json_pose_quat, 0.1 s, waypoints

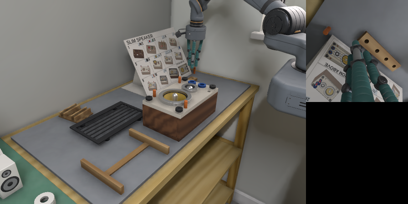R 627 -252 96, 2 -1 -100, -100 8 -2, 26. Base. Camera 23 861 524, 55 -70 -47, -79 -62 0
{"arm": {"position": [0.627, -0.252, 0.096], "rotation": [0.005, -0.677, 0.736, -0.012], "gripper": 0.026}, "base": [0.000, 0.000, 0.000]}

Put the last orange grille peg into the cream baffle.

{"arm": {"position": [0.650, -0.322, 0.077], "rotation": [0.009, -0.577, 0.817, -0.023]}}
